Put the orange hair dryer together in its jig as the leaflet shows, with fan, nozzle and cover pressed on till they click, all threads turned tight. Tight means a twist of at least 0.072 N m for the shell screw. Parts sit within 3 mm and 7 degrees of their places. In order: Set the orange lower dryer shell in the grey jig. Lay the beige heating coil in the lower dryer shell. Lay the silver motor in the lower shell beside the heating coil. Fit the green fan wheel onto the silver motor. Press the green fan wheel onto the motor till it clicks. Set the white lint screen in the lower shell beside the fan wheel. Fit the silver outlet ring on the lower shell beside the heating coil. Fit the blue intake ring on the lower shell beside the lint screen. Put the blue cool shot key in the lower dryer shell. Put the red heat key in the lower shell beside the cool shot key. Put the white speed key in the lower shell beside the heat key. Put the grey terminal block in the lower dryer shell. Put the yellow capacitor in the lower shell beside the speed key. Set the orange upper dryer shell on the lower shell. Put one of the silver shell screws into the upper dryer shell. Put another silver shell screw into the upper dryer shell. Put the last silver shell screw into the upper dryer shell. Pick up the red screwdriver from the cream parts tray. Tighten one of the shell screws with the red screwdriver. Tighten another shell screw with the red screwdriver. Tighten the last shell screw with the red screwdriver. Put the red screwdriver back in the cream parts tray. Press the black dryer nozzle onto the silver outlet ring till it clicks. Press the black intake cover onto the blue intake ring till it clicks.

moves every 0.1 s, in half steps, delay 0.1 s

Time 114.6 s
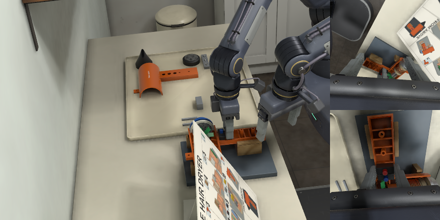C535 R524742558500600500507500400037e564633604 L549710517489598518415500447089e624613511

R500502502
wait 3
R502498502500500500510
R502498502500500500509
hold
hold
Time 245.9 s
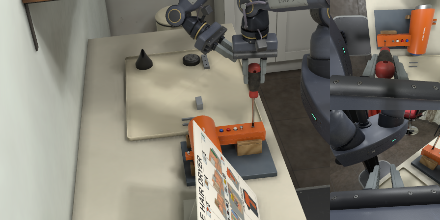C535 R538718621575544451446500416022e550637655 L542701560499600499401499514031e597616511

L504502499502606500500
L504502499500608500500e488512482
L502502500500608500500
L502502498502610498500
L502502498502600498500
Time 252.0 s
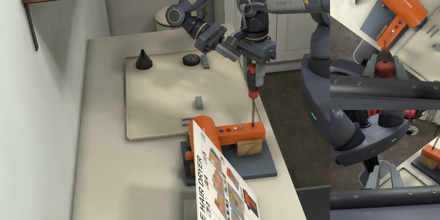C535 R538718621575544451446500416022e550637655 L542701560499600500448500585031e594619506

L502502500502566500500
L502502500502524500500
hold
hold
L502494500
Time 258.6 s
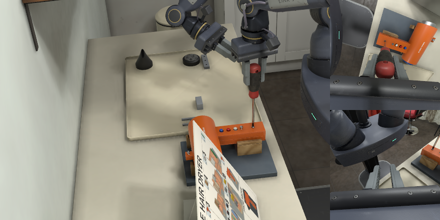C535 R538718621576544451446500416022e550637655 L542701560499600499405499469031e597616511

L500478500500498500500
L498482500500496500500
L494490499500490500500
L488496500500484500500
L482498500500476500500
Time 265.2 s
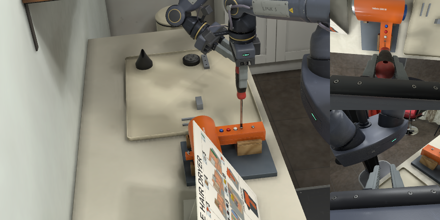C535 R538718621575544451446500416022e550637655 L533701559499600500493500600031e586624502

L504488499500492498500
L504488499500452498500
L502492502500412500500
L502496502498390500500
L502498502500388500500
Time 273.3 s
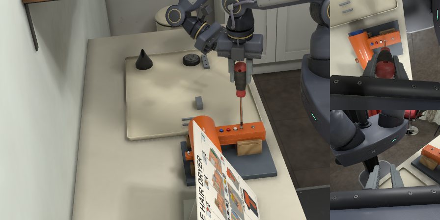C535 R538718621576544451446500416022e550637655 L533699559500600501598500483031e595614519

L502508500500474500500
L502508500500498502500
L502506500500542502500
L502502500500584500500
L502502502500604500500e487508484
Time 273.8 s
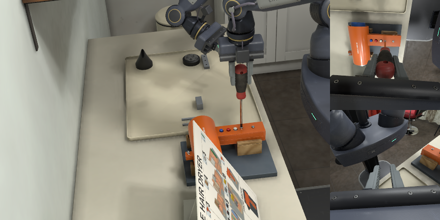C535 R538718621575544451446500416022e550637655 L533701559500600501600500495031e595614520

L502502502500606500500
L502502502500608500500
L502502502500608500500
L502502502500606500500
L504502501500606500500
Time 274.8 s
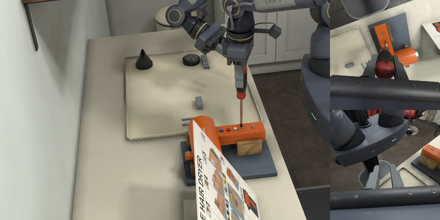C535 R538718621575544451446500416022e550637655 L533701559500600499459499409031e592617514

L504502499502610498500e486512481
L506502499500608500500
L506502499500608500500
L504502499500606498500
L504502499500608498500
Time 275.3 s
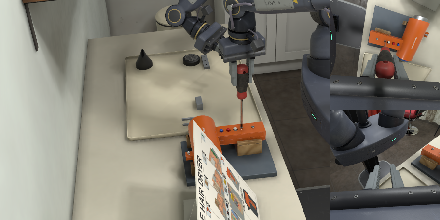C535 R538718621575544451446500416022e550637655 L534701559499600499401499484031e590619510

L504502499500610498500
L504502497500608498500
L504502497500608498500e483520477
L504502497500608498500
L504502497500608498500
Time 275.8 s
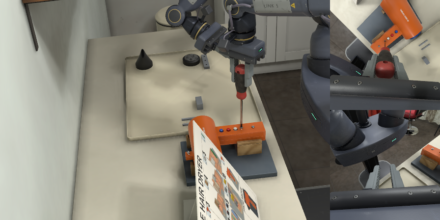C535 R538718621575544451446500416022e550637655 L534701559499600499432500573031e588622505

L504502497500600498500
L504502497500564498500
hold
hold
hold
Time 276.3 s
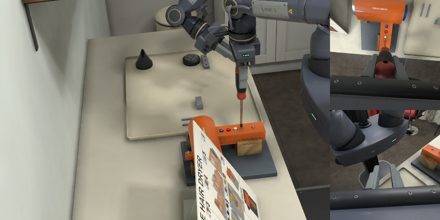C535 R538718621575544451446500416022e550637655 L533701559499600500492500600031e585625502

L504494499
L504488499500494498500
L504488499500456498500
L502494502500412500500
L502498502498390500500
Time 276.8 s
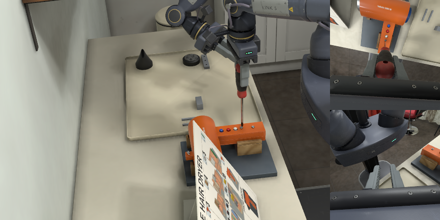C535 R538718621576544451446500416022e550637655 L534699559500600500470500595031e586624503

L504498501498390500500
L502498502500390500500
L502498502500386502500
L500498502500386500500
L502498502500388500500
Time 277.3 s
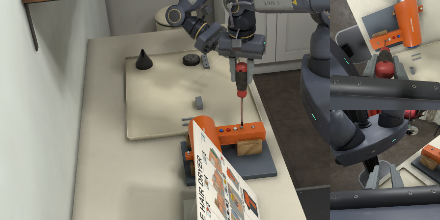C535 R538718621576544451446500416022e550637655 L534699559500600499403500524031e590620508

L500498500500388500500e502494510
L500498500500388500500
L500500500500388500500
L500498502500388500500
L502498502500388500500
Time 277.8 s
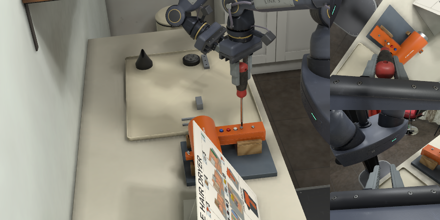C535 R538718621576544451446500416022e550637655 L533699559501600500430500428031e591618512

L500498500500388500500
L500498498500388500500
L500498498500388500500
L502498498500386500500
L502498500500388500500
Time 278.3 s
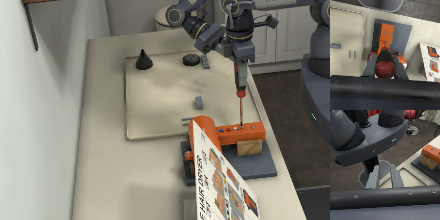C535 R538718621576544451446500416022e550637655 L533699559501600500526500403031e593616516

L502498500500386500500
L502498498500386500500
L504500497500388500500e503498505
L504500497498390500500
L502502498498416500500
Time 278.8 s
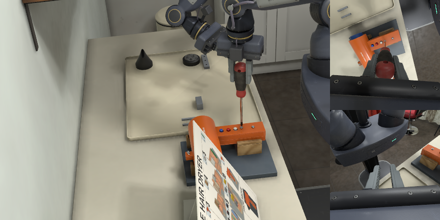C535 R538718621576544451446500416022e550637655 L533699559501600501596500473031e595614518

L502504500500446500500
L502506500500476500500
L502508502500500502500
L502506502500542502500
L502502500500582500500
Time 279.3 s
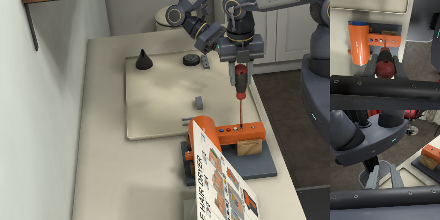C535 R538718621575544451446500416022e550637655 L533701559500600501600500502031e595614519

L500502500500604500500
L502502502500608500500
L502502502500608500500
L502502502500608500500
L502502502502608500500
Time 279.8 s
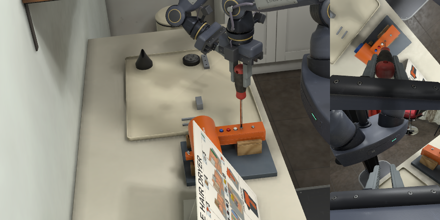C535 R538718621575544451446500416022e550637655 L533701559500600500561500421031e593615517

L504502501502608500500
L504502501500608500500e488510484
L504502501500610500500
L504502499502608498500
L504502501502610498500
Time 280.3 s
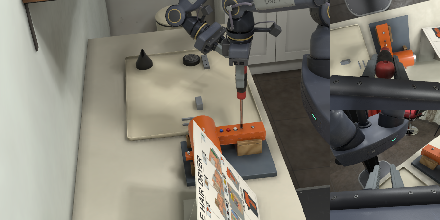C535 R538718621575544451446500416022e550637655 L533701559500600499468499405031e592617514

L504502501500610500500
L506502501500610500500
L504502499502608498500
L504502499502610498500
L504502499500608498500
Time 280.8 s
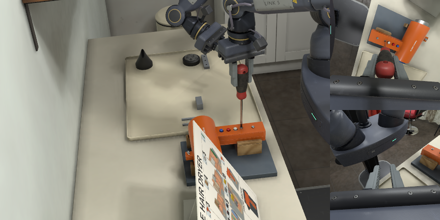C535 R538718621575544451446500416022e550637655 L533701559500600499403500474031e590619511

L506502499500608500500e485516479
L505502497500608498500
L504502497502608498500
L504502497500610498500
L504502497500608498500
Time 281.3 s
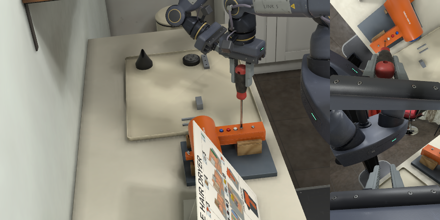C535 R538718621575544451446500416022e550637655 L534701559499600500425499566031e588622506

L504502497500610498500
L504502497500602498500
L504502497500564498500
hold
L504502499
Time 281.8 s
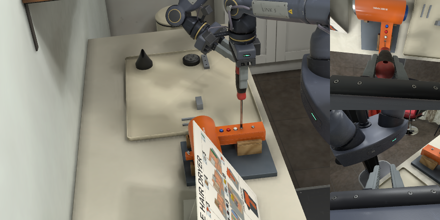C535 R538718621575544451446500416022e550637655 L533701559499600500492500600031e585625502

hold
hold
L504494499500502498500
L504488499500494498500
L504488499500454498500
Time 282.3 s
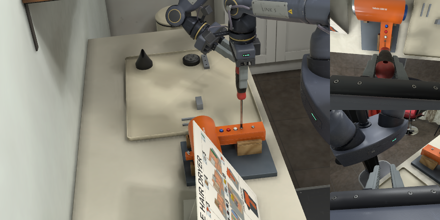C535 R538718621576544451446500416022e550637655 L534700559499600500492500600031e585625502

L502494502500412500500
L502498502500392500500
L502498502498388500500
L502498502500390500500e505490515
L502498502500388500500
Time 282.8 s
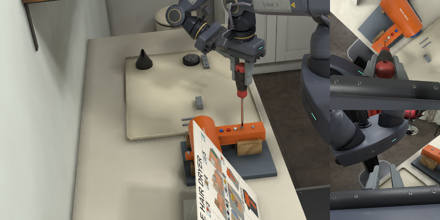C535 R538718621576544451446500416022e550637655 L534700559500600499421500561031e588621506

L502498500500386500500
L500498502498388500500
L500498502500388500500
L500498502500386500500
L500498500500388500500
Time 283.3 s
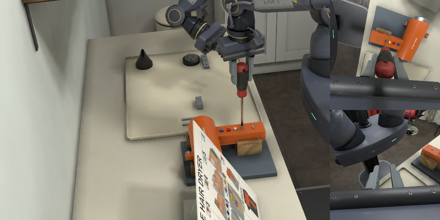C535 R538718621576544451446500416022e550637655 L534699559501600500407500463031e590619510

L500498500500388500500
L502498500500388500500
L502498500500388500500
L500498500500388500500e502498508
L500498498500388500500
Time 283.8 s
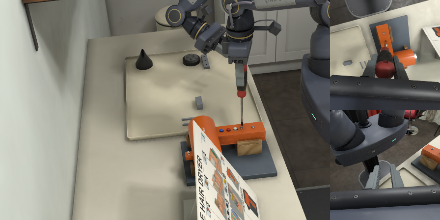C535 R538718621576544451446500416022e550637655 L533699560501600500486500401031e592616514

L502500498498388500500
L502498500498388500500
L502498500500388500500
L502498498500386502500
L502500498500388502500
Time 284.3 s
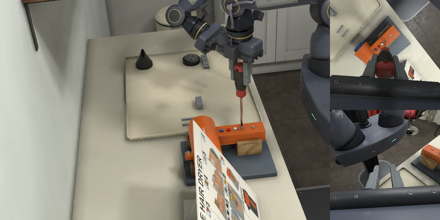C535 R538718621576544451446500416022e550637655 L533699559501600500578500437031e594615517

L502500498500394500500
L502500498500420500500
L502504500500450500500
L504508499500474500500
L504508501500498500500
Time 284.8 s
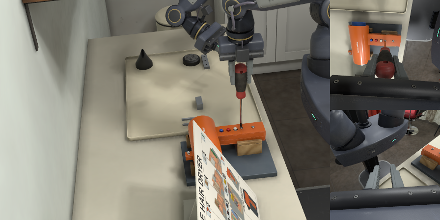C535 R538718621575544451446500416022e550637655 L533700559500600501600500506031e595614519

L502504502500542500500
L502502500500584500500
L502502500500604500500
L502502502500608500500e487508484
L502502502500608500500
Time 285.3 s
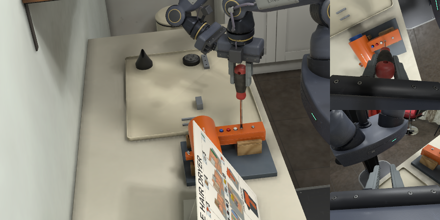C535 R538718621575544451446500416022e550637655 L533701559500600500586500450031e594614518

L502502502502608500500
L502502502502608500500
L502502502500608500500
L504502501500608500500
L504502501502608500500
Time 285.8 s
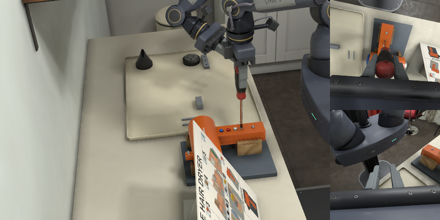C535 R538718621575544451446500416022e550637655 L533701559500600499507499400031e592616515

L504502501502610500500
L504502501500608498500
L504502501500610498500
L504502501502610498500e488514480
L506502499502606500500
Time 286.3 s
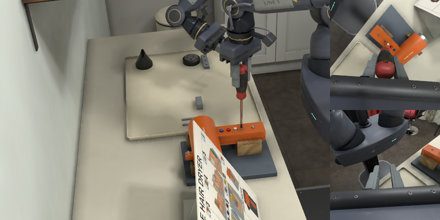C535 R538718621575544451446500416022e550637655 L533701559500600499420499439031e590618512

L506502499502608500500
L506502499500610498500
L504502499500608498500
L504502499500608498500
L504502497500608498500e481518477
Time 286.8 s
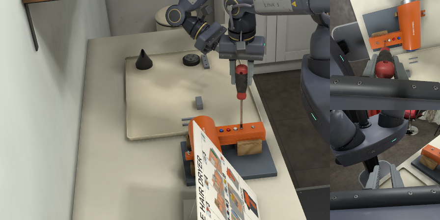C535 R538718621575544451446500416022e550637655 L534701559499600499406499533031e589620508

L504502497500608498500
L504502497500610498500
L504502497500608498500
L502502498500600498500
L502502498500566498500
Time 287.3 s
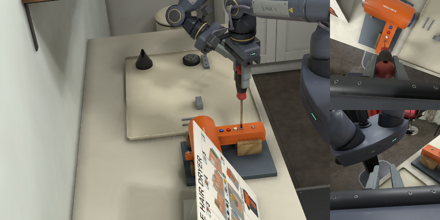C535 R538718621575544451446500416022e550637655 L534701559499600500474500597031e586624503

hold
L504502499500506500500
hold
hold
L502494500
L504488499500492498500
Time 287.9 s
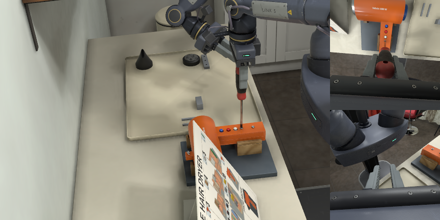C535 R538718621575544451446500416022e550637655 L534701559499600500493500600031e585626501

L504488499500454498500
L502494500500414500500
L502496502500392502500
L502498502500388500500
L502498502500388500500
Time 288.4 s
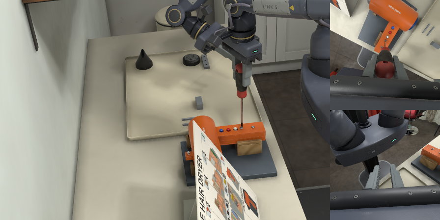C535 R538718621576544451446500416022e550637655 L534700559499600500443500582031e588622504

L502498502500388500500
L502498502500386500500e503492514
L500500502500386500500
L500500502500386500500
L502498502500388500500
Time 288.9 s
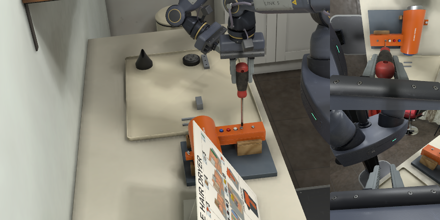C535 R538718621576544451446500416022e550637655 L534700559500600500400500492031e590619509

L502496500500386500500
L500498500500390500500
L500500500500388500500
L500498500500388500500
L500498498500386500500
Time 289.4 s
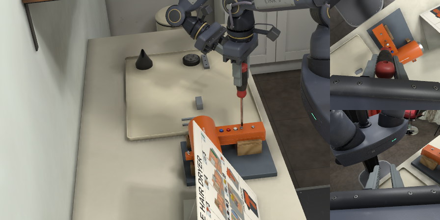C535 R538718621576544451446500416022e550637655 L533700560501600500455500411031e592617513

L500498498500386500500
L502498498500386500500
L502498500500386500500
L502498500500388500500e503498505
L502498498500388500500
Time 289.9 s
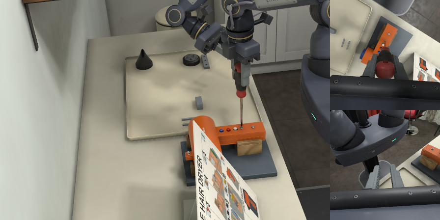C535 R538718621576544451446500416022e550637655 L533700559501600500555500416031e594615517

L502498498500386500500
L502500500500394500500
L502502500500420500500
L504504499500448502500
L504506499500476502500
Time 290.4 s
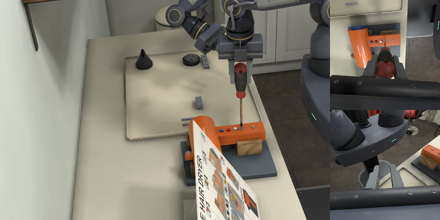C535 R538718621575544451446500416022e550637655 L533700559501600501600500496031e595614519

L502508500500500500500
L502506500500542500500
L500502502500582500500
L502502502500604500500
L502502502500608500500
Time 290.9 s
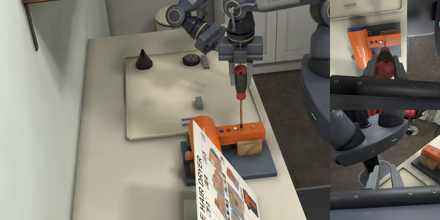C535 R538718621575544451446500416022e550637655 L533701559500600501597500477031e594614518

L502502502500610500500
L502502502500608500500
L502502502502608500500
L504502501502608500500e488510482
L504502501502608500500
